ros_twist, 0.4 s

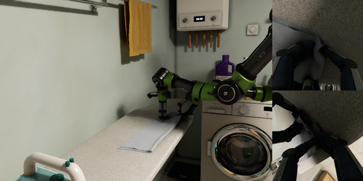R 542 -11 908, 51 38 -77, -62 -45 -64, 0, tips 0 -9 144, 12 2 146, -12 4 147. L 637 1 896, 0 0 -100, 26 -97 0, 20, tips 0 18 145, 12 -19 146, -12 -19 146. Camera 218 1182 1318, 43 -88 -22, -90 -43 -4

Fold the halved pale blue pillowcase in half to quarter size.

right_twist: {linear: {x: 0.000, y: 0.000, z: 0.000}, angular: {x: 0.00, y: 0.00, z: 0.00}}
right_gripper: {position: 0.000}
right_thumb: {thumb_x: 0.000, thumb_y: 0.000, thumb_z: 0.000}
right_index: {index_x: 0.000, index_y: 0.000, index_z: 0.000}
right_middle: {middle_x: 0.000, middle_y: 0.000, middle_z: 0.000}
left_twist: {linear: {x: -0.004, y: 0.015, z: -0.002}, angular: {x: 0.00, y: 0.00, z: 0.00}}
left_gripper: {position: 0.008}
left_thumb: {thumb_x: 0.000, thumb_y: -0.014, thumb_z: 0.000}
left_index: {index_x: 0.000, index_y: 0.012, index_z: 0.001}
left_middle: {middle_x: 0.000, middle_y: 0.013, middle_z: 0.001}
